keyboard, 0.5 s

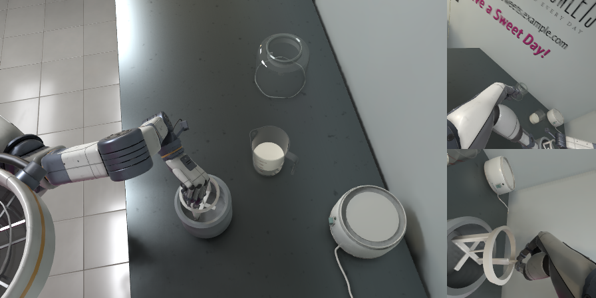R -126 940 315, -14 77 -62, 91 -15 -39, 0, tips 15 40 124, 16 55 126, 6 45 62, -10 42 56, -22 42 51. L -461 597 755, 70 38 -60, -60 -13 -79, 96, tips 15 12 123, 21 -106 124, 4 -106 125, -13 -107 122, -28 -104 102. Camera 2080, -4 89 45, 100 5 0

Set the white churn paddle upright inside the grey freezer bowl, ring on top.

R> d1 f65 s2 thumb 1 0 1
